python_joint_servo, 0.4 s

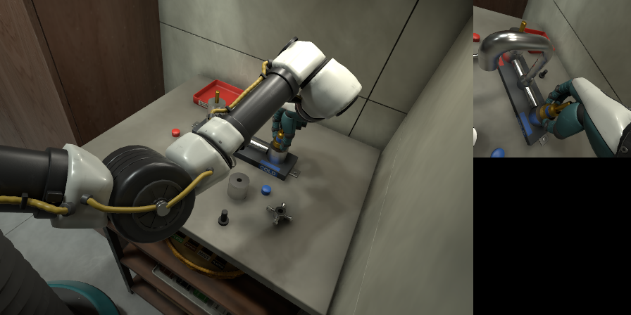R joints 47 35 62 52 -84 -43, 585 -464 81, 0 0 -100, 86 50 0, 26, tips 14 26 124, 25 67 126, 6 67 125, -10 42 57, -22 41 51. Torso joints 353. Base. Camera 73 -540 500, 68 23 -70, 43 -90 11
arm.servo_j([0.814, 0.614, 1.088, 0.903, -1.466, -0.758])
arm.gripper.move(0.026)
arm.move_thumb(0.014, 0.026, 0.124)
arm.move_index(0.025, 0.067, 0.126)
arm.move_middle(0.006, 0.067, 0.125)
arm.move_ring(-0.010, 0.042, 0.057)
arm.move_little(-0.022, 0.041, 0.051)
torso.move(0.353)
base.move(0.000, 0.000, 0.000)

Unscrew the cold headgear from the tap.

arm.servo_j([0.669, 0.607, 1.308, 0.727, -1.366, -0.316])
arm.gripper.move(0.036)
arm.move_thumb(0.014, 0.021, 0.124)
arm.move_index(0.025, 0.073, 0.126)
arm.move_middle(0.006, 0.073, 0.125)
arm.move_ring(-0.010, 0.042, 0.058)
arm.move_little(-0.021, 0.040, 0.052)
